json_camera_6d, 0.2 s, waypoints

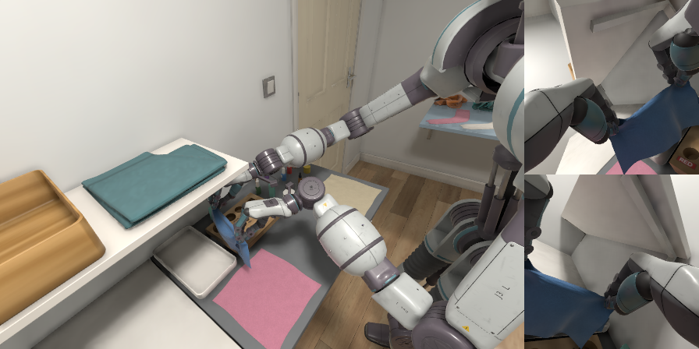R -171 108 896, -52 81 26, -77 -32 -55, 0, tips 22 44 154, 30 61 154, 11 61 155. L -65 189 758, -52 81 27, 78 32 55, 0, tips 22 -44 152, 30 -57 153, 9 -58 153. Base. Camera 755, -9 -82 -57
{"right": {"position": [-0.171, 0.108, 0.896], "rotation": [0.363, 0.490, -0.793, -0.772, -0.318, -0.550], "gripper": 0.000, "thumb": [0.022, 0.044, 0.154], "index": [0.030, 0.061, 0.154], "middle": [0.011, 0.061, 0.155]}, "left": {"position": [-0.065, 0.189, 0.758], "rotation": [-0.353, -0.497, 0.793, 0.775, 0.319, 0.545], "gripper": 0.000, "thumb": [0.022, -0.044, 0.152], "index": [0.030, -0.057, 0.153], "middle": [0.009, -0.058, 0.153]}, "base": [0.000, 0.000, 0.000]}

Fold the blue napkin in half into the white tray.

{"right": {"position": [-0.174, 0.108, 0.896], "rotation": [0.363, 0.490, -0.793, -0.772, -0.318, -0.550], "gripper": 0.000, "thumb": [0.026, 0.086, 0.135], "index": [0.028, 0.036, 0.142], "middle": [0.007, 0.048, 0.147]}, "left": {"position": [-0.067, 0.189, 0.759], "rotation": [-0.357, -0.496, 0.792, 0.774, 0.317, 0.548], "gripper": 0.000, "thumb": [0.026, -0.078, 0.137], "index": [0.028, -0.036, 0.142], "middle": [0.007, -0.048, 0.147]}, "base": [0.000, 0.000, 0.000]}
